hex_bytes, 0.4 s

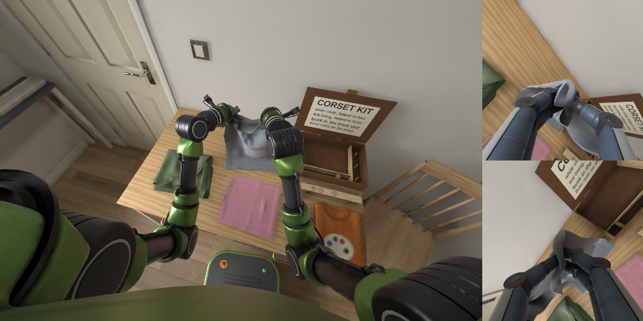R 123 515 489, 19 74 65, 49 50 -71, 0, tips 0 -11 145, 12 4 147, -12 4 147. L -44 535 534, 18 74 65, 80 -50 34, 0, tips 0 12 144, 12 -1 145, -12 -3 147. Base. Head 8 58. Camera 1669, 0 85 53, 100 0 0

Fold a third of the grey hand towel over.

8137C59C77BE7DE7F5FFF8008008008008008008008008008238109AF8407AD7FBFFF800800800800800800800800800800800800800800
